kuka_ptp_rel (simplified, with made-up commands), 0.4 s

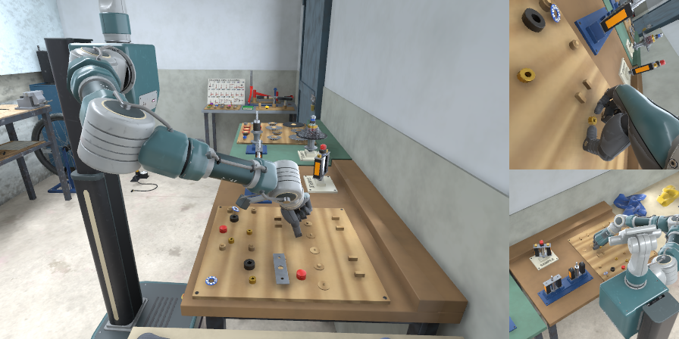R joints 70 57 -95 82 122 -41 -97, 572 -217 1, 35 2 -94, -5 100 0, 12, tips 17 28 106, 18 66 107, 6 43 74, -10 40 66, -22 39 60. Torso joints 734. Base. Camera 498 -869 440, -6 92 -38, 100 7 1

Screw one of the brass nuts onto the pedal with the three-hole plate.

PTP_REL {A1 -0.23, A2 -0.11, A3 0.07, A4 -0.18, A5 0.04, A6 0.08, A7 -0.19}
GRIP(7.2)
SET_thumb({thumb_x 0.0, thumb_y 4.4, thumb_z 0.3})
SET_index({index_x 0.0, index_y -3.5, index_z 0.0})
